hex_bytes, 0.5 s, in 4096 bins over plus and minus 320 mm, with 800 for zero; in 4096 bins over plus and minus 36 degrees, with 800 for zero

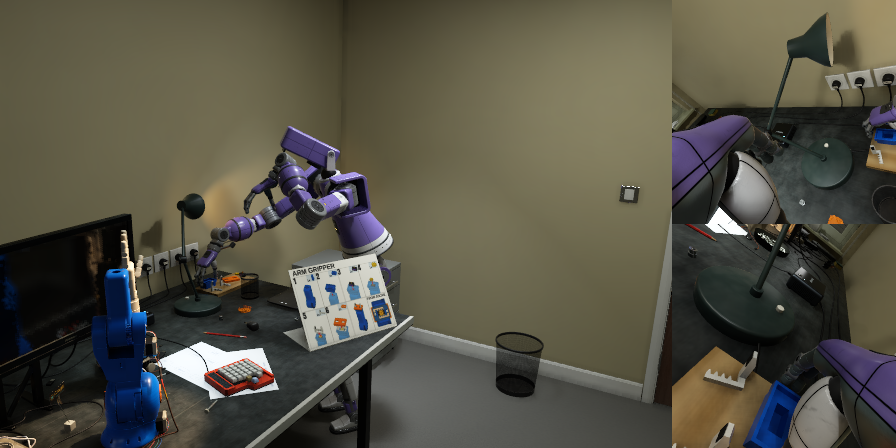R -581 862 2429, 0 100 0, -53 0 -85, 84, tips 15 -3 124, 24 97 125, 6 97 125, -10 40 66. L -308 485 2262, 0 100 0, 95 0 31, 96, tips 15 12 123, 21 -106 124, 4 -106 125, -13 -107 122. Base. Camera 908, 0 23 97, 100 -1 0

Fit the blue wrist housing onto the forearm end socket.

8008008008008008004E08018418018007BD8038067CC800800800800800800800800800800000800800800800800800800800800800800800800800800
